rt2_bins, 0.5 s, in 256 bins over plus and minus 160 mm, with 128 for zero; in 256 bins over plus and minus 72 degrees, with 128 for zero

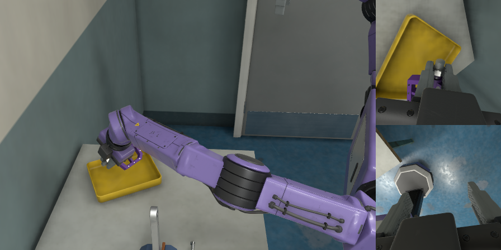R 426 -405 432, 0 0 -100, 0 -100 0, 94. L 762 159 111, 46 -16 -87, 83 -27 49, 18. Base. Camera 255 780 811, 31 -74 -60, -92 -39 1

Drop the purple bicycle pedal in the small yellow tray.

0 128 128 128 128 128 128 0 129 127 120 128 128 128 255 128 128 128
